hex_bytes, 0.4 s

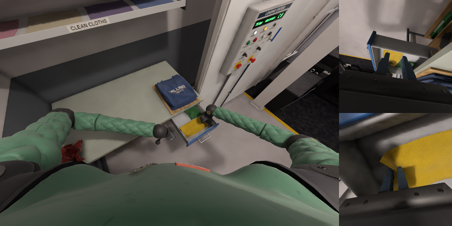R 318 954 489, -7 100 0, -87 -6 -48, 11. L 28 808 313, 42 87 26, -53 0 85, 30. Base. Head 0 58. Camera 1664, 0 85 52, 100 0 0

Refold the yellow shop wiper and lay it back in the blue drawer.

7FA85670A8897F4800EAC800800800800800800B99800800800800800
